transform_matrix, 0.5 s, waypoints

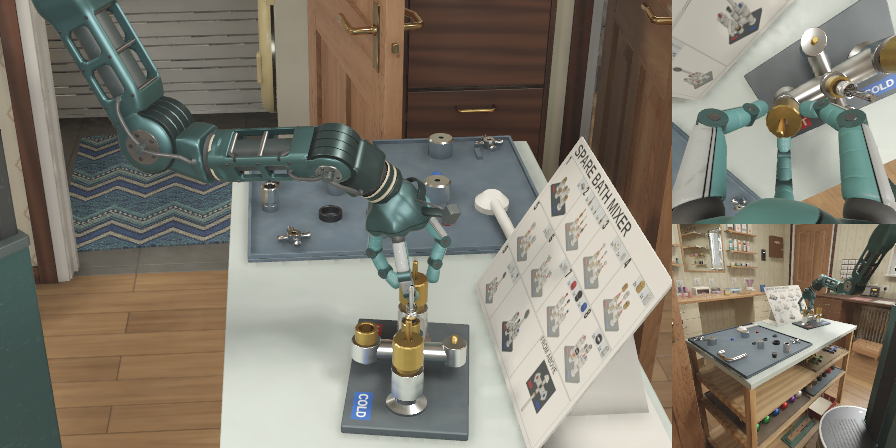R 337 -455 118, 10 -19 -98, -91 38 -17, 43, tips 0 -31 153, 25 15 152, -25 14 152. Base. Camera -717 -1299 956, 64 60 -48, 68 -73 -1
matrix: -0.399 -0.911 0.102 0.337 -0.907 0.376 -0.191 -0.455 0.136 -0.169 -0.976 0.118; gripper: 0.043; thumb: 0.000 -0.031 0.153; index: 0.025 0.015 0.152; middle: -0.025 0.014 0.152
base: 0.000 0.000 0.000

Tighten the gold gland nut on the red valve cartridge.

matrix: 0.595 -0.797 0.107 0.337 -0.773 -0.603 -0.195 -0.456 0.220 0.033 -0.975 0.118; gripper: 0.045; thumb: 0.000 -0.032 0.153; index: 0.027 0.016 0.152; middle: -0.026 0.016 0.152
